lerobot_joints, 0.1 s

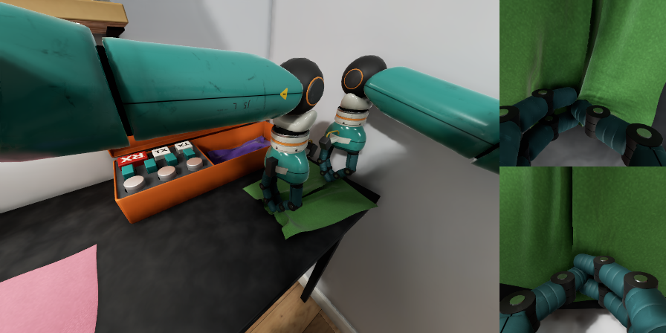R joints 37 35 -13 83 39 -106 -3, 478 -328 18, -3 -1 -100, 93 36 -3, 0, tips 0 -3 145, 12 0 147, -12 3 145. L joints 75 -4 -66 54 -119 86 -90, 412 -150 18, -3 -1 -100, -94 -34 3, 0, tips 0 -1 143, 12 -14 145, -12 -10 146. Torso joints 483. Base. Head -15 35. Camera 193 -23 296, 79 -21 -57, -26 -97 0
{"right_j1.pos": 37.0, "right_j2.pos": 34.7, "right_j3.pos": -12.7, "right_j4.pos": 83.4, "right_j5.pos": 39.4, "right_j6.pos": -106.0, "right_j7.pos": -3.3, "right_grip.pos": 0, "right_thumb_x.pos": 0.0, "right_thumb_y.pos": -3.2, "right_thumb_z.pos": 144.6, "right_index_x.pos": 11.5, "right_index_y.pos": 0.4, "right_index_z.pos": 146.6, "right_middle_x.pos": -11.5, "right_middle_y.pos": 2.7, "right_middle_z.pos": 145.0, "left_j1.pos": 75.2, "left_j2.pos": -4.3, "left_j3.pos": -65.9, "left_j4.pos": 54.0, "left_j5.pos": -118.9, "left_j6.pos": 85.9, "left_j7.pos": -90.4, "left_grip.pos": 0, "left_thumb_x.pos": 0.0, "left_thumb_y.pos": -1.3, "left_thumb_z.pos": 143.0, "left_index_x.pos": 11.5, "left_index_y.pos": -13.5, "left_index_z.pos": 144.9, "left_middle_x.pos": -11.5, "left_middle_y.pos": -10.0, "left_middle_z.pos": 145.7, "t1.pos": 483.1, "forward.pos": 0.0, "left.pos": 0.0, "turn_left.pos": 0.0, "pan.pos": -14.9, "tilt.pos": 35.1}

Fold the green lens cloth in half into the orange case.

{"right_j1.pos": 37.1, "right_j2.pos": 34.6, "right_j3.pos": -12.8, "right_j4.pos": 83.2, "right_j5.pos": 39.3, "right_j6.pos": -105.9, "right_j7.pos": -3.3, "right_grip.pos": 0, "right_thumb_x.pos": 0.0, "right_thumb_y.pos": 11.0, "right_thumb_z.pos": 136.8, "right_index_x.pos": 11.5, "right_index_y.pos": -12.2, "right_index_z.pos": 140.2, "right_middle_x.pos": -11.5, "right_middle_y.pos": -5.7, "right_middle_z.pos": 141.2, "left_j1.pos": 75.3, "left_j2.pos": -4.2, "left_j3.pos": -65.8, "left_j4.pos": 53.8, "left_j5.pos": -118.8, "left_j6.pos": 85.8, "left_j7.pos": -90.7, "left_grip.pos": 0, "left_thumb_x.pos": 0.0, "left_thumb_y.pos": -12.6, "left_thumb_z.pos": 136.3, "left_index_x.pos": 11.5, "left_index_y.pos": -6.4, "left_index_z.pos": 142.4, "left_middle_x.pos": -11.5, "left_middle_y.pos": 0.8, "left_middle_z.pos": 141.1, "t1.pos": 483.0, "forward.pos": 0.0, "left.pos": 0.1, "turn_left.pos": 0.0, "pan.pos": -14.9, "tilt.pos": 35.1}
